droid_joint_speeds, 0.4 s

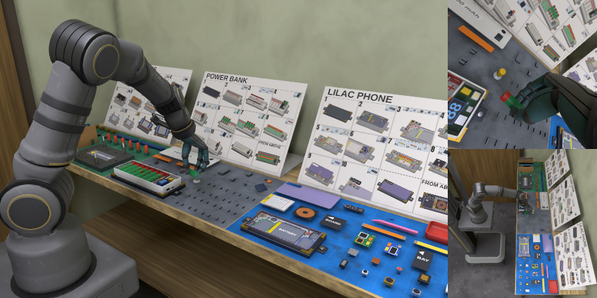R joints 41 21 53 113 -45 41 54, 482 27 74, -23 3 -97, 93 -28 -23, 14, tips 13 26 104, 18 52 106, 3 52 105. Torso joints 488. Base. Camera -184 -594 494, 74 57 -37, 60 -80 -2

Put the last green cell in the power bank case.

[-1.06, 0.38, -0.28, -0.31, -0.46, 1.24, 2.23, 1.00, 0.000, 0.000, 0.000, 0.000, 0.000, 0.000, 0.000, 0.000, 0.000, -0.001, 0.000, 0.000, 0.000]
